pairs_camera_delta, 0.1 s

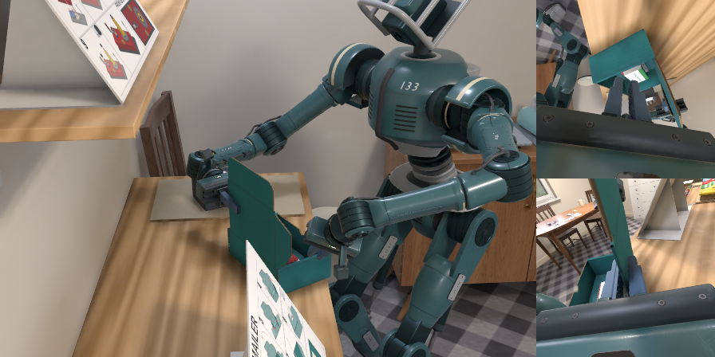R -68 69 1596, 55 49 -67, -83 25 -50, 10. L 105 161 1439, -29 41 87, -93 -35 -15, 11. Base. Camera 1670, -2 -91 -42

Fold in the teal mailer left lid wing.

R: position x=+0 y=+0 z=+0 rotation rx=+0.2 ry=+0.0 rz=+0.2 grip=-5 | L: position x=-15 y=+0 z=-14 rotation rx=+14.2 ry=-5.5 rz=-5.5 | base forward=+0 left=+0 turn_left=+0.0
